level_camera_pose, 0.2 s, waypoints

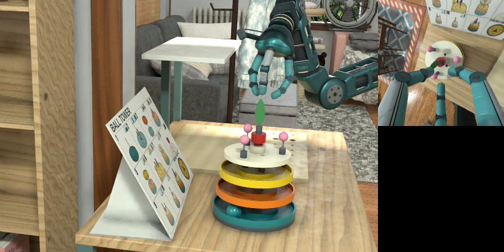R 195 270 1317, -20 94 -29, 33 34 88, 33, tips 0 -25 152, 22 12 153, -21 12 153. Base. Camera 585, 1 27 96, 100 -3 0
R549567579480594471533534588033t500500500i500500500m500500500 B500500500

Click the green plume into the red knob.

R553573587473591468530540587033i500499500m500501500
